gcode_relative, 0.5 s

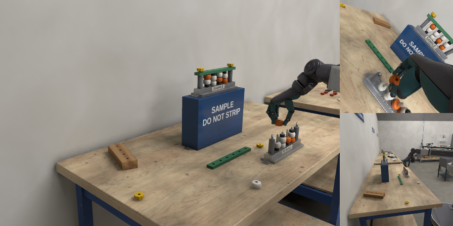R 673 -119 153, 0 0 -100, 89 46 0, 26, tips 16 26 122, 21 66 123, 4 68 123, -13 61 120, -28 63 108. Base. Camera -78 921 526, 79 -55 -27, -58 -82 0

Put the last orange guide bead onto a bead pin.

G91 G1 X2.8 Y-8.6 Z-7.1 A-0.1 B-0.2 C2.2 S11.2
M100 (thumb) 0.0 -1.0 0.0
M100 (index) 0.2 1.7 1.0
M100 (middle) 0.8 1.7 0.9
